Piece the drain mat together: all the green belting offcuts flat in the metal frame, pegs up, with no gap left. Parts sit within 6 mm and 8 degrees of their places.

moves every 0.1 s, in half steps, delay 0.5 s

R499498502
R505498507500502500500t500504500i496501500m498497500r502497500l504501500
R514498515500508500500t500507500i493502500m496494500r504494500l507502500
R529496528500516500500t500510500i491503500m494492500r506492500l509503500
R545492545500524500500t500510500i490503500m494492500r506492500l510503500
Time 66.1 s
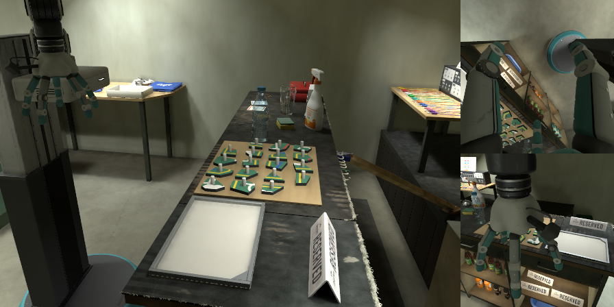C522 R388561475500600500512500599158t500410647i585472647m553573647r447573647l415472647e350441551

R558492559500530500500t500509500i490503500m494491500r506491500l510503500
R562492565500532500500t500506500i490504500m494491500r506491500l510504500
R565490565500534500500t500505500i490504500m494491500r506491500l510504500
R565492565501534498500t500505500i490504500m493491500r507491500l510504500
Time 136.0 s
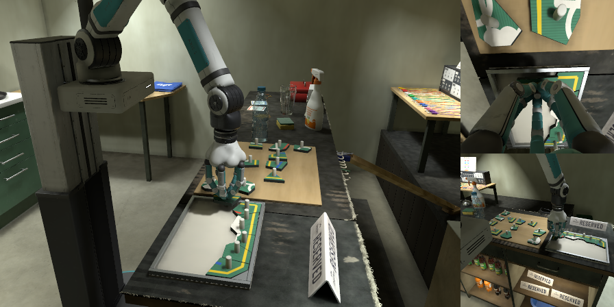C522 R496612457500600500540500408007t500489647i511496647m507509647r493509647l489496647e447469497

R502510501
R504510501t500510494i493501496m492490492r507490493l507502496
Rt500503499i498500499m497496498r503497498l502501499
R499502502t500499500i501500500m500501500r500501500l499500500
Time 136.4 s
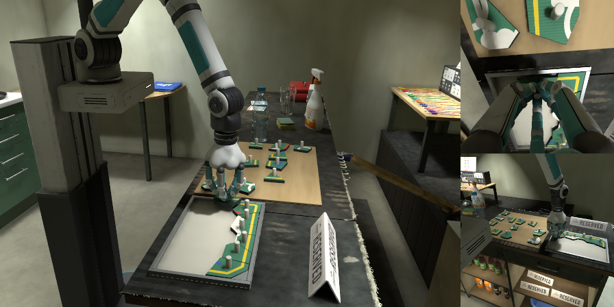C522 R496614458500600500536500407007t500489647i511496647m507509647r493509647l489496647e448470496

R499500502m500501500r500501500
Rm500501500r500501500
Rt500499499i501500499m501501499r500501499l499500499
Rt500497499i503499499m502502499r498502499l497499499
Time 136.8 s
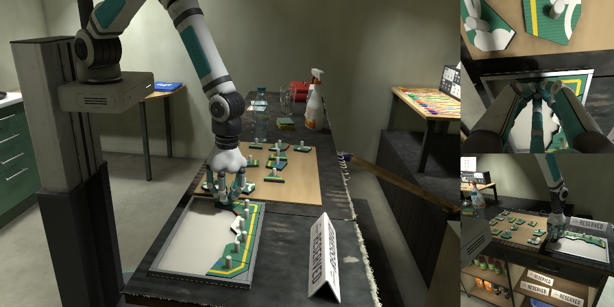C522 R497617458500600500536500407008t500488647i512496647m507509647r493510647l488496647e449472495

Rt500493500i506498500m504505500r496505499l493498500
Rt500493500i506498500m504505500r496505499l493498500
Rr497504500l496499500
R496496502t500499500m501502500
R497486500
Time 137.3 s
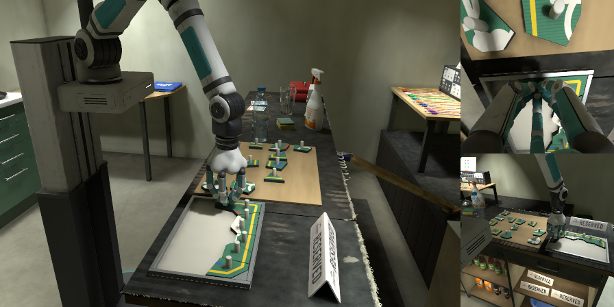C522 R497617458500600500536500407012t500486647i513496646m509511647r492512647l486495646e449473495

R499470502
R499452510
R499438523500496500500
R499444547500488500500
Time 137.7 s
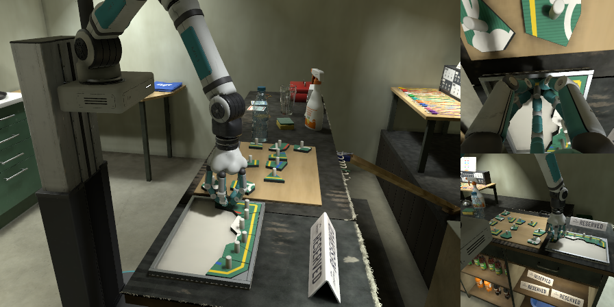C522 R497617458500600500536500407024t500479647i519494646m512516647r488516646l481494646e449472495

R501460572500480500500
R502480589500472500500
R502492595500466500500
R501498596501464498500
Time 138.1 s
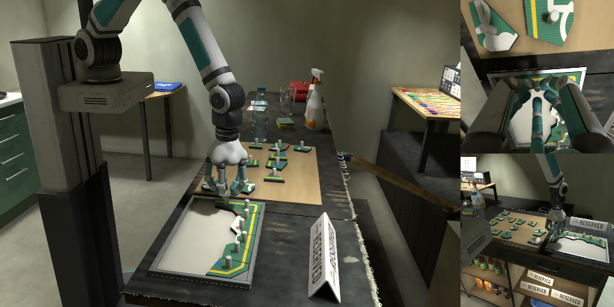C522 R497608460500600500537500407024t500480647i519494646m512516647r488516646l481494646e446466499

R501500596503464500500
R501500596502466501500
R501500596500466500500
R501500596501464498500
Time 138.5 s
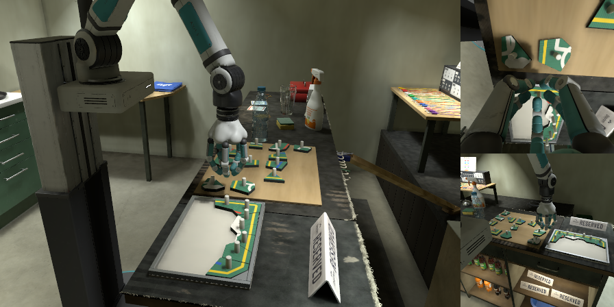C522 R498603478500600499554499416024t500480647i519494646m512516647r488516646l481494646e444459510

R499502595503464500500
R501502594502466501500
R501500594500466500500
R501500594501464498500
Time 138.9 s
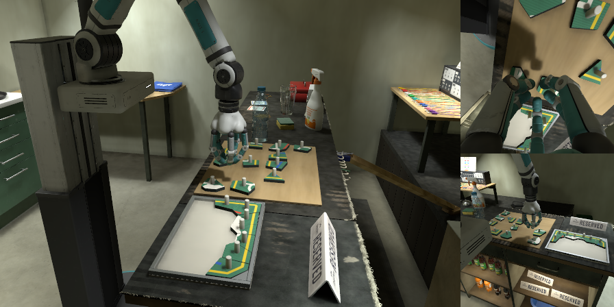C522 R498603499500600499574499433024t500480647i519494646m512516647r488516646l481494646e444456519

R502500595501464498500
R501500594502466501500
R501500594502466501500
R501502591501466498500
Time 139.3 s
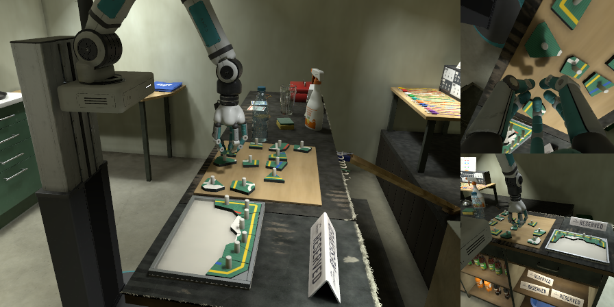C522 R499604520500600499589500455024t500480647i519494646m512516647r488516646l481494646e445455529

R500502582501470498500
R498500560502478501500
R500498537502486501500
R500498516503492500500
